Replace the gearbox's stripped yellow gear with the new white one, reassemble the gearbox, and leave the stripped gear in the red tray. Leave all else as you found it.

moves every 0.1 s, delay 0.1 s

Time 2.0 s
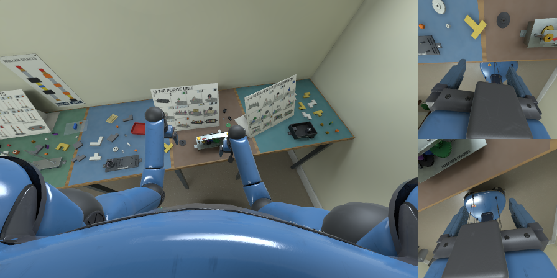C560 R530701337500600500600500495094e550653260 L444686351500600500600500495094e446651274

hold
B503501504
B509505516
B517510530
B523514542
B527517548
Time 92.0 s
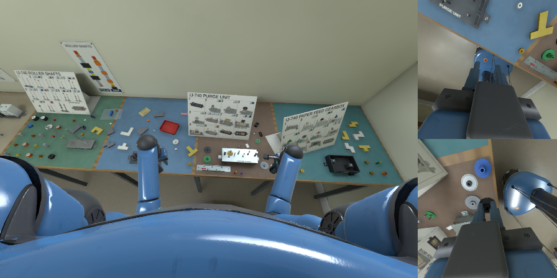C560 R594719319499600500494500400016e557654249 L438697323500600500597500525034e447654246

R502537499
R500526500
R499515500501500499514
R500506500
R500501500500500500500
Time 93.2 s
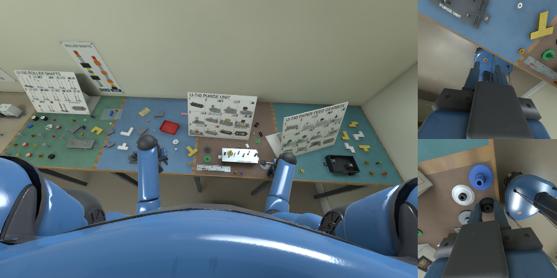C560 R595731319500600500494500400030e558654250 L438697323500600500597500525034e447654246

R499464501
R493456503
R485455506
R473461513
R462471519
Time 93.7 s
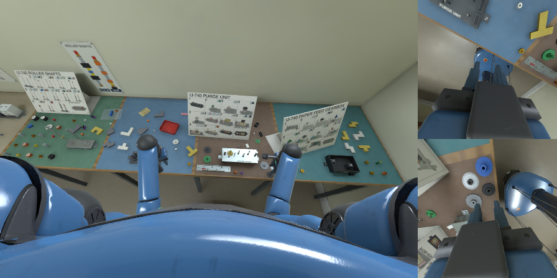C560 R588710322501600501494501400030e556654249 L438697323500600500597500525034e447654246

R456481522
R453489523
R452495523
R451498523
R451500524
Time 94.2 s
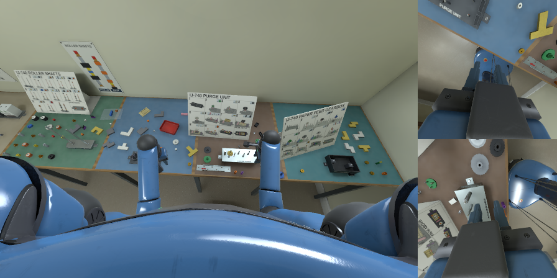C560 R562704335501600500494500400030e555654256 L438697323500600500597500525034e447654246

R451500524
R451500524
R453500523
R462503519
R473507514
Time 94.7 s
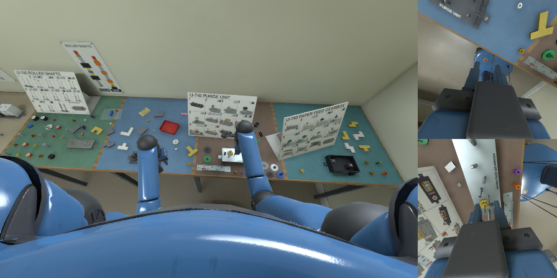C560 R538704347501600500494500400030e550651269 L438697323500600500597500525034e447654245

R486515507
R496522501
R500525499
R501525500
R501521500
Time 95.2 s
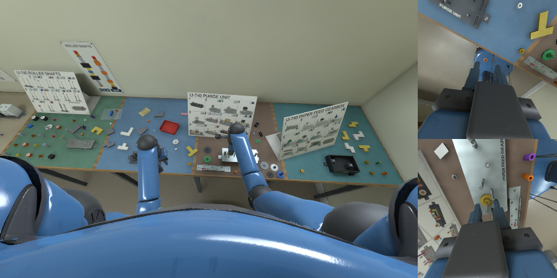C560 R534716349500600500494500400030e549650271 L438697323500600500597500525034e447654246

R500514500
R499507500
hold
hold
R501499500500500500470
hold
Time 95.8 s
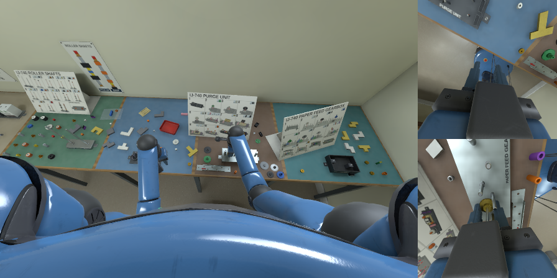C560 R534720349500600500494500400030e549650272 L438697323500600500597500525034e447654246

R500500500
hold
hold
hold
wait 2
R500486500
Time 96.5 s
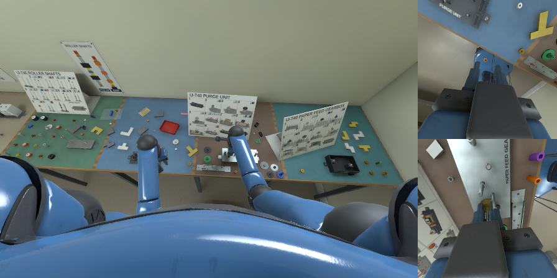C560 R534720349500600500494500400016e549650272 L438697323500600500597500525034e447654246

R500471500
R500462499
R501460498500499500500
R506464495500496500500
R512472490499492500500
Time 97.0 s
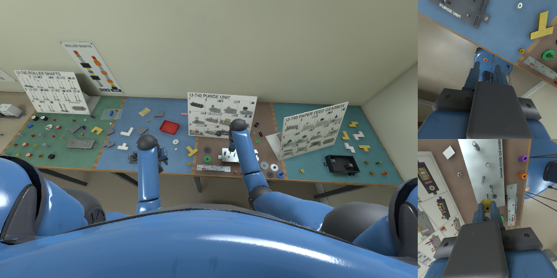C560 R535701348500600501496501400016e550650269 L438697323500600500597500525034e447654245

R516483488499489500500
R517493487500487500500
R517498487500486500500
R519499485500485500500
R526499480500483500500
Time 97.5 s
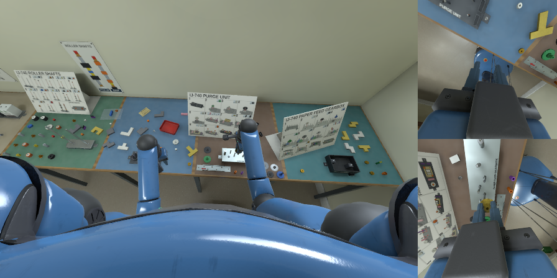C560 R544696341499600500522501402016e552652262 L438697323500600500597500525034e447654246

R533500475500482499500
R536501472500482499500
R536500472499482500500
R536500472499481500500
R536500472500481499500
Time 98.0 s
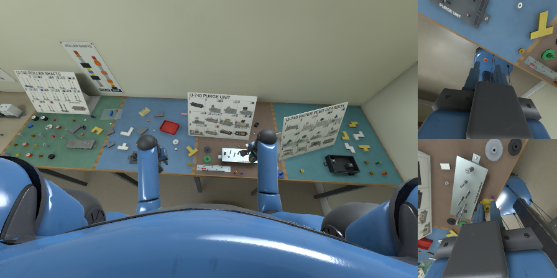C560 R564696326499600500554501416016e555654248 L438697323500600500597500525034e447654246

R536500472500482499500
R535500474500482499500
R530500477500484499500
R523500482499488499500
R513500491499494499500
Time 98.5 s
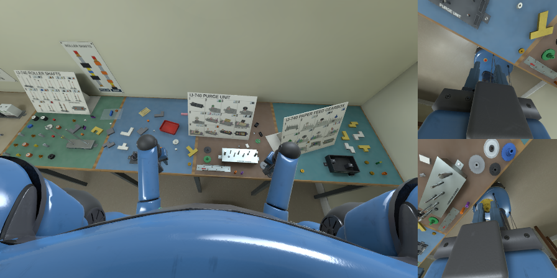C560 R581696312500600500577500437016e553654240 L438697323500600500597500525034e447654246

R504500498
hold
hold
B500501501
B501506509
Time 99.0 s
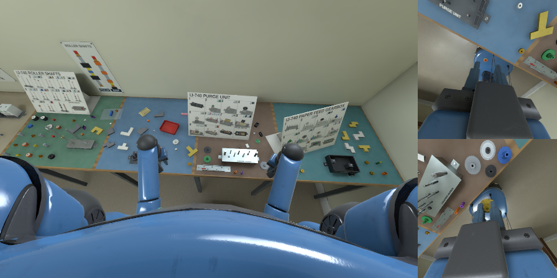C560 R582696312500600500578500438016e552654239 L438697323500600500597500525034e447654245

B504515525
B506525542
B507534554
B507539561
B508540564
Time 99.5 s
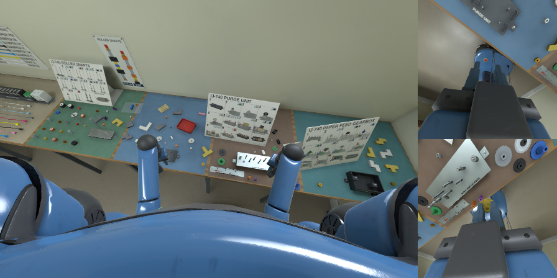C560 R582697311500600500578500438016e552654239 L438697323500600500597500525034e446654245

B507537561
B506532552
B504523539
B503513523
R504501499 B502505511
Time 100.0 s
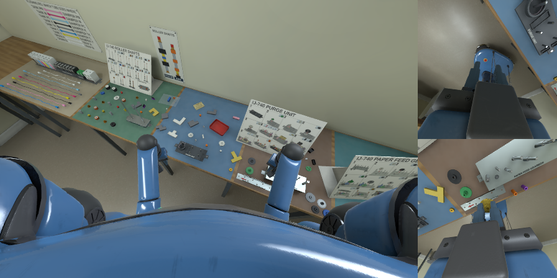C560 R583696312501600500578499438016e554654239 L439697323501600500597499525034e449654246

B504506513
B509514528
B515524545
B519531557
B520536563
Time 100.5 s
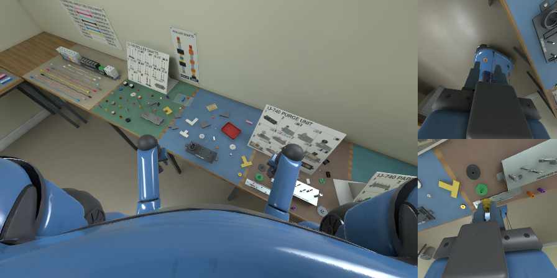C560 R581697312499600500578501438016e550654240 L437696324499600500597501525034e445654247

B520536563
B518533559
B515526550
R504500496501499501500 B510519537
R504500497 B506510521
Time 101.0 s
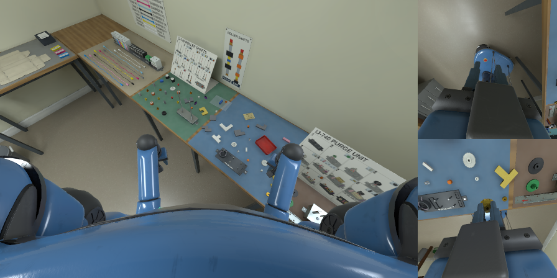C560 R583696311501600500579499438016e554654239 L439697323500600500597500525034e448654245

hold
hold
hold
hold
hold
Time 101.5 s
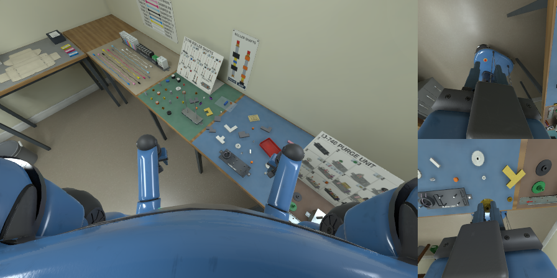C560 R582697312500600500579500438016e552654239 L438696323500600500597500525034e446654246

hold
hold
hold
hold
hold
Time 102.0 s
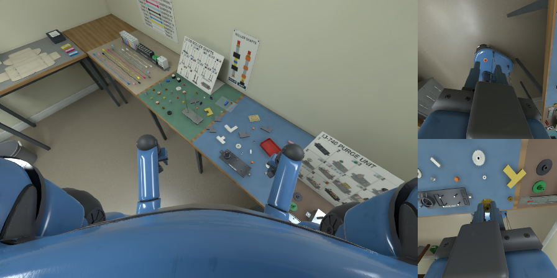C560 R582696312500600500579500438016e553654239 L438697323500600500597500525034e447654245

R506500513500498500500
R511500528500497500500
R515499540500496500500
R518500547500494500500
R520500550500493500500
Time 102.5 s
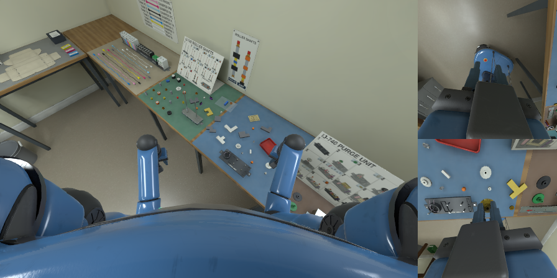C560 R589697328500600500583500444016e559653256 L438697323500600500597500525034e447654246

R521500550501493500500
R520504549501492500500
R519511547501490499500
R516524540501491499500
R512535531500494500500
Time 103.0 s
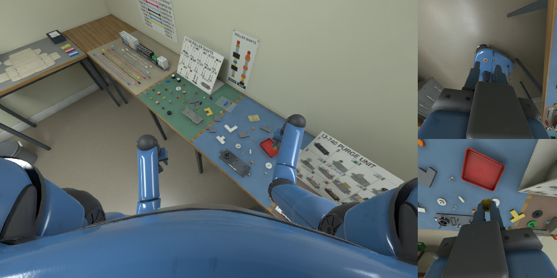C560 R599703354500600500591500458016e569645280 L438697323500600500597500525034e447654246

R507536519501496500500
R503530508501497500500
R501518501
hold
hold
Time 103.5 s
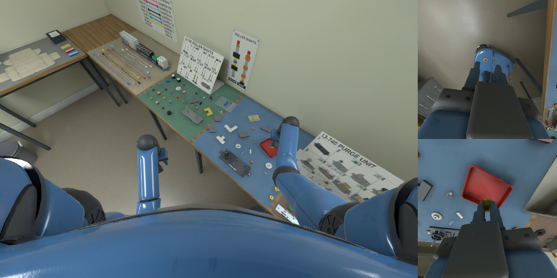C560 R602715359500600500593500462016e572641287 L438697323500600500597500525034e447654245

hold
hold
hold
R501511500
R501522500
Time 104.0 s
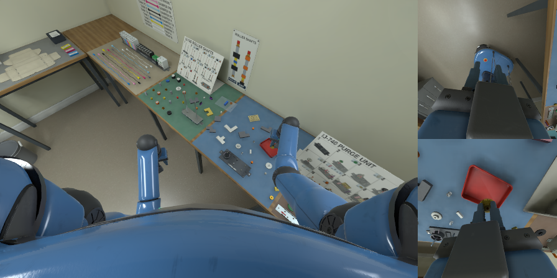C560 R602716359500600500592500462016e572641287 L438697323500600500597500525034e447654245

R501527501
R501526501
R501521500
R501514500501500499514
R500507500
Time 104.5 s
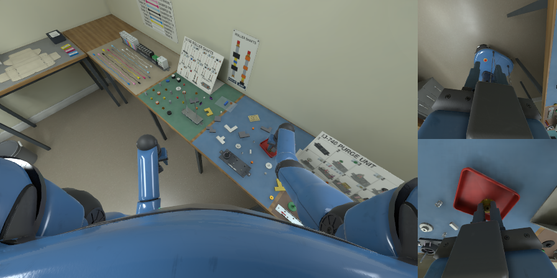C560 R602730359500600500592500462016e574637292 L438697323500600500597500525034e447654245

hold
hold
hold
hold
R500488500
R500476500500501500500
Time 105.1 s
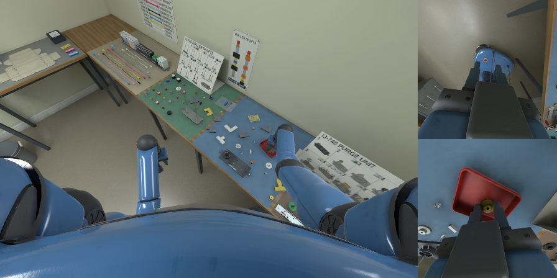C560 R602730359500600500592500462030e574638291 L438697323500600500597500525034e447654245

R497469500500508500500
R494466500500515500500
R490468500499518501500
R486472502499518501500
R480477503500518500500
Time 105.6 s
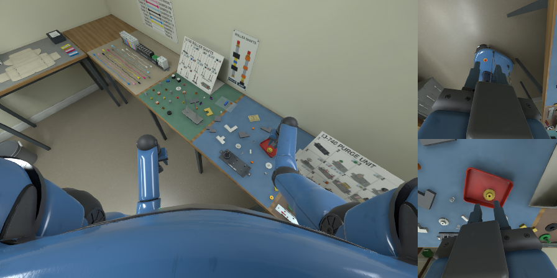C560 R599713360500600500582500442030e570642286 L438697323500600500597500525034e447654246

R477482503500518500500
R479488502500518500500
R484493502500518500500
R485496502500518500500
R486497502500519501500
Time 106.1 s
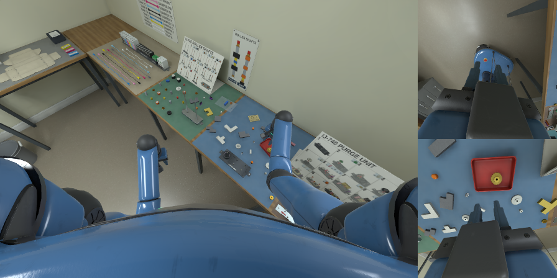C560 R588705362501600500557500418030e566644285 L438697323500600500597500525034e447654246

R485498502500519501500
R484498502500518500500
R481499503500518500500
R479499503500518500500
R476500503500518500500
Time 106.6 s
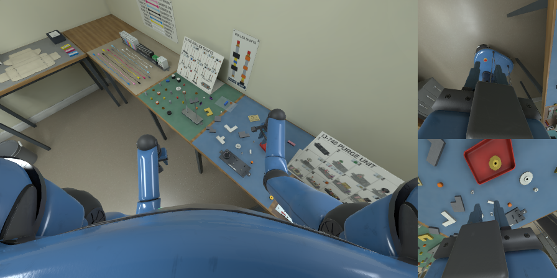C560 R579704363500600500524500403030e562644285 L438697323500600500597500525034e447654246

R475500503500518500500
R478500503500518500500
R482500503500518500500
R485501502500518501500
R486502501500518501500
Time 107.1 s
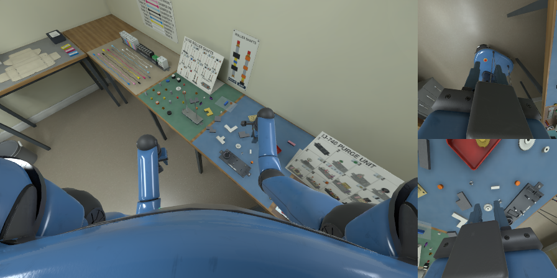C560 R567705365500600500489500401030e558644285 L438697323500600500597500525034e447654246

R487503501500518500500
R486504502500518500500
R482508503500518500500
R477514503500517500500
R478521503500517500500
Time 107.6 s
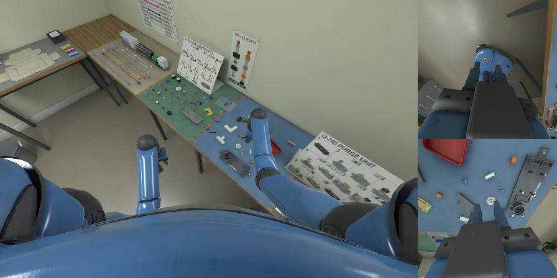C560 R558708366500600500456500410030e555643287 L438697323500600500597500525034e447654246

R483525503501518500500
R490526501501516500500
R495524500500513500500
R498514500
hold
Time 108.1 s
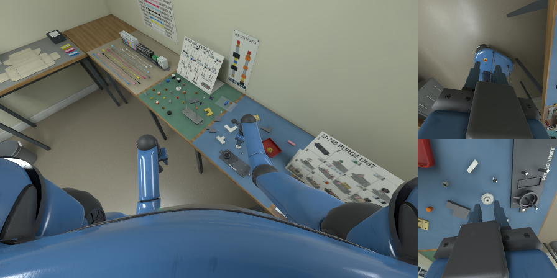C560 R551721367500600499432500427030e553641290 L438697323500600500597500525034e447654245

hold
hold
R499511501500501500500
R498522502
R499523502
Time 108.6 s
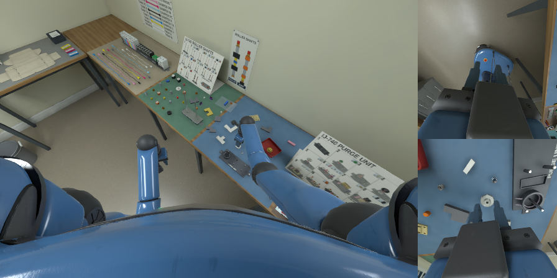C560 R551726367500600500431500427030e553640293 L438697323500600500597500525034e447654246

R500518501
R500509500
R500502499
hold
R500499500500500500470
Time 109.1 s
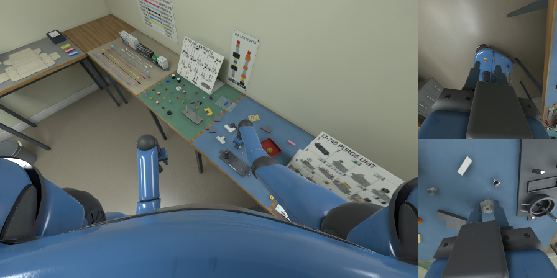C560 R551731367500600500431500427030e553638296 L438697323500600500597500525034e447654246

hold
R500500500
hold
hold
hold
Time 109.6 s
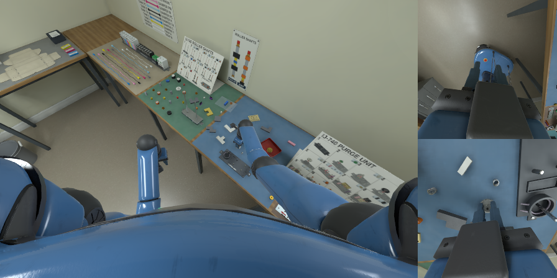C560 R551731367500600500431500427015e553638296 L438697323500600500597500525034e447654246

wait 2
R500492500
R500483500
R500477500
R500472499500499500500
R500464497500495500500
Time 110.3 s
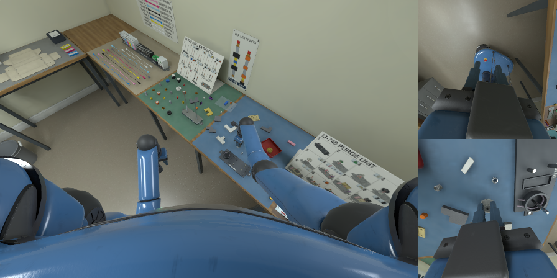C560 R551723367500600500432500427015e553641290 L438697323500600500597500525034e447654245

R501458493500491500500
R503457485500489500500
R504460476499487500500
R505469470499486500500
R505480467499485500500
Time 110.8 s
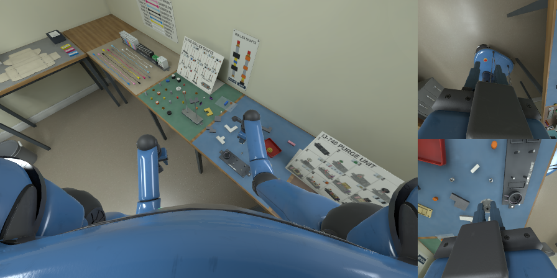C560 R552701359500600501447501415015e554648277 L438697323500600500597500525034e447654245

R506489464499484500500
R506494463499484500500
R507497459500484500500
R508499454500485500500
R508500451499487500500
